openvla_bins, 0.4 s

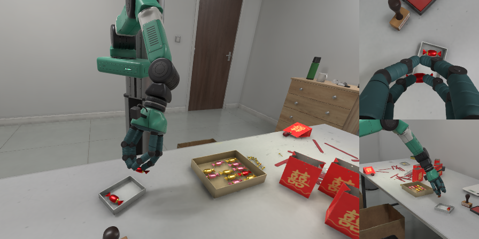R -111 116 454, -28 95 -11, -92 -23 32, 0, tips 18 -5 146, 18 8 146, -18 13 148, -18 -13 147. Camera 393, 8 -92 -39

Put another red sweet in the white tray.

98 153 123 124 150 136 0 128 128 128 128 128 128 128 128 128 128 128 128
